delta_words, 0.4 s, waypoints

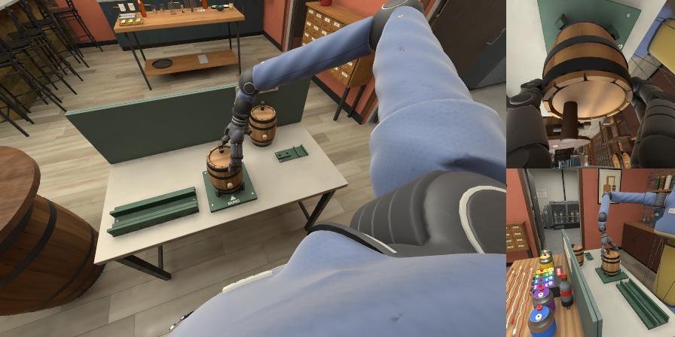R -124 667 590, -33 90 -30, 45 -13 -88, 151, tips 0 -93 176, 15 78 179, -15 83 178. Base. Camera 887, 0 79 62, 100 0 0

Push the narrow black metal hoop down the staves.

R right 2 down 2 near 3 tipnear 1 close 8t500499500i500499500m500499500 B500500500
